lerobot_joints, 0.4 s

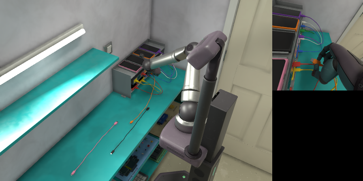R joints 61 53 50 95 81 -63 -31, 547 -344 965, 39 -11 -91, -28 -96 0, 4, tips 19 33 106, 18 59 108, 6 45 63, -10 43 56, -22 42 51. Torso joints 725. Base. Camera -342 1022 2165, 46 -61 -64, -79 -61 1
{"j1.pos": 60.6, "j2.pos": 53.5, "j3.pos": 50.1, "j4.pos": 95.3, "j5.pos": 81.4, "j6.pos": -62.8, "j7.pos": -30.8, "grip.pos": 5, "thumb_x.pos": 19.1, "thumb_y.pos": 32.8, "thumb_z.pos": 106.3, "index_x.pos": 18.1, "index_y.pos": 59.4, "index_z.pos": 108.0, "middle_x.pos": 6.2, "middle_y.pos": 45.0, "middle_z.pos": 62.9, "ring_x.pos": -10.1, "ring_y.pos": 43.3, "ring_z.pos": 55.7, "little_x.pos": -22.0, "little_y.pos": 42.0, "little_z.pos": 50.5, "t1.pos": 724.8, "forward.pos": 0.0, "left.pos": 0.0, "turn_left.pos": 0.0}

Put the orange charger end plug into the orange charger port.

{"j1.pos": 65.7, "j2.pos": 59.9, "j3.pos": 48.5, "j4.pos": 88.3, "j5.pos": 73.5, "j6.pos": -45.4, "j7.pos": -47.6, "grip.pos": 0, "thumb_x.pos": 19.8, "thumb_y.pos": 44.8, "thumb_z.pos": 100.3, "index_x.pos": 20.4, "index_y.pos": 47.0, "index_z.pos": 100.5, "middle_x.pos": 6.3, "middle_y.pos": 44.7, "middle_z.pos": 63.5, "ring_x.pos": -10.4, "ring_y.pos": 42.7, "ring_z.pos": 56.0, "little_x.pos": -21.2, "little_y.pos": 41.1, "little_z.pos": 51.2, "t1.pos": 724.8, "forward.pos": 0.0, "left.pos": 0.0, "turn_left.pos": 0.0}
